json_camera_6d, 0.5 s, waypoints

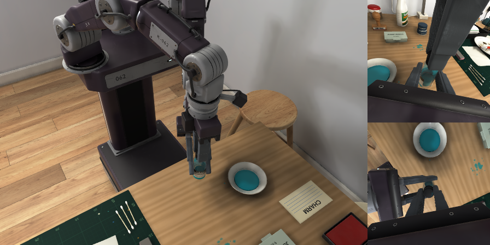R 42 75 760, 0 71 71, 27 68 -68, 23. L 43 125 796, 5 97 -26, -100 4 -4, 32. Camera 727, 0 -71 -71
{"right": {"position": [0.042, 0.075, 0.760], "rotation": [0.962, -0.195, 0.193, 0.275, 0.678, -0.682], "gripper": 0.023}, "left": {"position": [0.043, 0.125, 0.796], "rotation": [0.030, -0.257, -0.966, -0.998, 0.043, -0.042], "gripper": 0.032}}

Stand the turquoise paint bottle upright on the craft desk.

{"right": {"position": [0.042, 0.070, 0.756], "rotation": [0.966, -0.184, 0.181, 0.258, 0.681, -0.685], "gripper": 0.047}, "left": {"position": [0.043, 0.124, 0.796], "rotation": [0.042, -0.259, -0.965, -0.997, 0.057, -0.058], "gripper": 0.023}}
